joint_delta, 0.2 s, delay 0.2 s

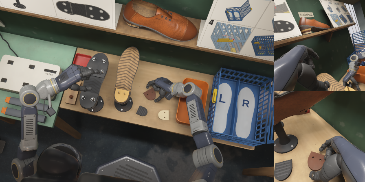R joints 3 50 -56 34 92 -57 -38, 534 65 25, -41 33 -85, 61 79 1, 42, tips 15 8 125, 15 87 126, 6 43 74, -10 40 66, -21 39 60. L joints 106 42 -67 115 112 -67 -31, 402 271 357, 41 -62 -67, -69 28 -67, 45, tips 15 -5 124, 15 -88 125, 6 -43 74, -9 -40 66, -21 -39 60. Torso joints 647. Base. Camera 140 -8 1407, 26 10 -96, 38 -93 0

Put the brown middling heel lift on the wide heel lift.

R485494509476506510478501t500500500i500500500m501500500r500501499l500500500 L499500500499500500500499t500500500i500501499m500500499r500500500l500500500 B500500500
